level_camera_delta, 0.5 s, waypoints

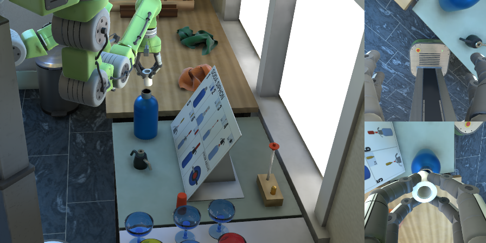R -74 977 1645, 0 100 0, -100 0 -2, 7, tips 18 -13 146, 18 11 146, -18 10 146, -18 -11 146. L -230 984 1606, 0 100 0, 78 0 -62, 126, tips 18 74 147, 18 -74 147, -18 -74 147, -18 74 147. Base. Camera 1997, 3 58 81, 100 -5 0

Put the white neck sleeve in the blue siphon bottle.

R496499500500500500499t500501499i499500500m499500500r500500500 L496499500500500500500 B512476523
